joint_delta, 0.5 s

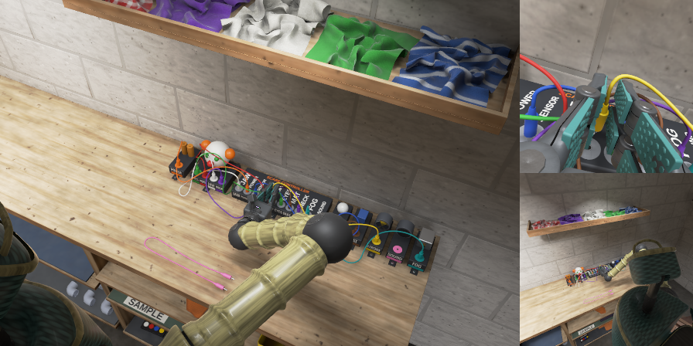R joints 100 33 37 103 -9 74 138, 909 -231 947, 99 -12 -11, -12 -99 0, 12. Torso joints 732. Camera -117 -545 2249, 63 22 -75, 33 -95 0

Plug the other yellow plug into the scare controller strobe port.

R542505497515594414465489 T499
